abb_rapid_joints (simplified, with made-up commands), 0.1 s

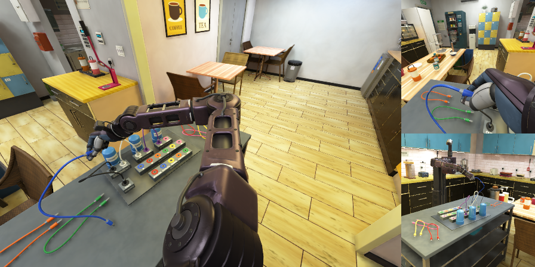R joints 45 94 -52 107 89 -29 58, 490 -374 313, 33 60 -73, 88 -48 0, 0, tips 13 35 104, 14 43 104, 6 38 52, -8 36 47, -18 35 43. Torso joints 808. Base. Head -78 37. Camera 69 -91 683, 16 -78 -61, -98 -20 0
MoveAbsJ [45.4,93.7,-52.2,106.9,89.5,-28.6,58.0], v10, fine, tool0;
g_MoveTo 0.0;
Set_thumb [13.0,34.9,103.7];
Set_index [14.3,42.9,103.8];
Set_middle [5.9,38.0,52.2];
Set_ring [-8.4,36.0,47.1];
Set_little [-18.3,35.1,42.8];
Set_torso [808.0];
Set_base [0.0,0.0,0.0];
Set_head [-78.2,37.1];

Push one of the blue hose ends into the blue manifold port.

MoveAbsJ [45.3,93.9,-52.7,105.8,92.1,-27.8,55.3], v50, fine, tool0;
g_MoveTo 0.4;
Set_thumb [16.1,47.9,98.6];
Set_index [16.3,31.9,98.9];
Set_middle [5.8,37.9,52.4];
Set_ring [-8.5,36.2,47.6];
Set_little [-18.0,35.1,42.8];
Set_base [-6.4,-15.1,0.8];
